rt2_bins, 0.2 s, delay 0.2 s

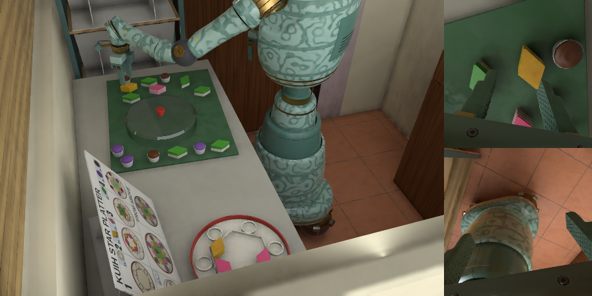R 294 -175 -8, 0 1 -100, 0 -100 -1, 110. L 545 415 80, 0 0 -100, 33 -95 0, 50. Base. Camera -584 1412 1034, 41 -61 -67, -83 -56 0

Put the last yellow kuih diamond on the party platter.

0 128 128 128 128 128 128 0 128 128 128 128 128 128 140 131 126 128
